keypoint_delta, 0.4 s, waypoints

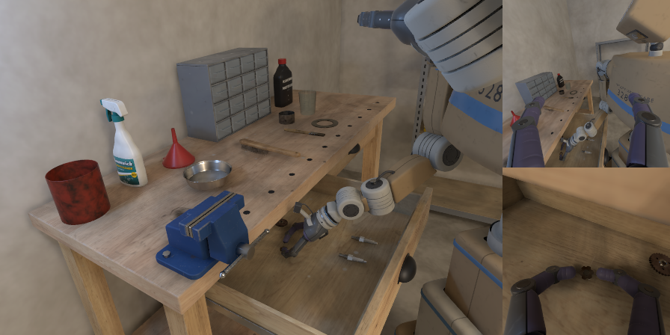R 38 646 803, -75 65 14, 18 0 98, 28, tips 0 -22 130, 0 22 130. L 213 42 465, 30 7 95, 95 9 -30, 126, tips 0 75 146, 0 -74 147. Camera 656, -4 43 90, 100 8 0

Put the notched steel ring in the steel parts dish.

R499511498499499499503499507t500500499i500500500 L501500500499500499499500499
